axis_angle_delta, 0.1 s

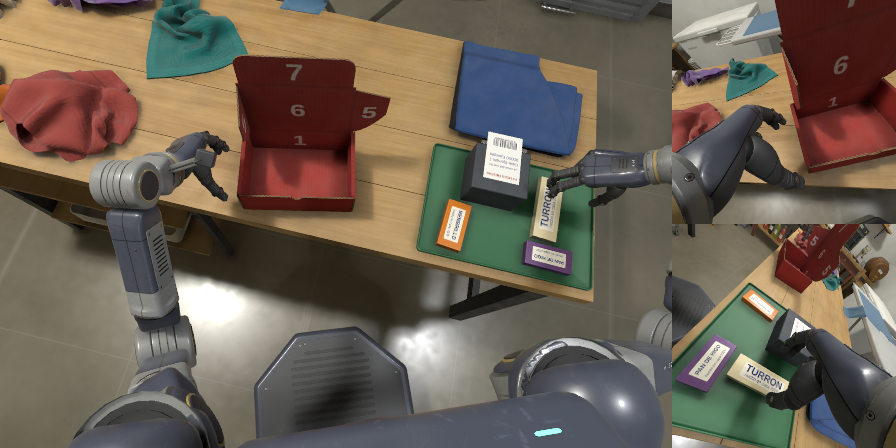R 405 -503 890, -1 1 -100, 41 91 0, 68, tips 15 5 124, 24 88 125, 6 88 125, -10 40 66, -21 39 60. L 519 189 905, -3 -37 -93, -100 -2 4, 88, tips 15 5 124, 24 -98 126, 6 -98 125, -10 -41 66, -22 -39 60. Base. Camera 154 43 1610, 32 -8 -95, -12 -99 5

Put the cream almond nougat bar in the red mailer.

right position: 0.1 0.3 -4.8; rotation: -0.29 -0.56 0.78 0.6; gripper: 6.8; thumb: 0.0 0.0 0.0; index: 0.0 0.0 0.0; middle: 0.0 0.0 0.0; ring: 0.0 0.0 0.0; little: 0.0 0.0 0.0
left position: 0.0 0.0 0.0; rotation: -0.12 0.13 0.98 0.1; gripper: 8.7; thumb: 0.0 0.0 0.0; index: 0.0 0.0 0.0; middle: 0.0 0.0 0.0; ring: 0.0 0.0 0.0; little: 0.0 0.0 0.0
base: 0.0 0.0 0.0
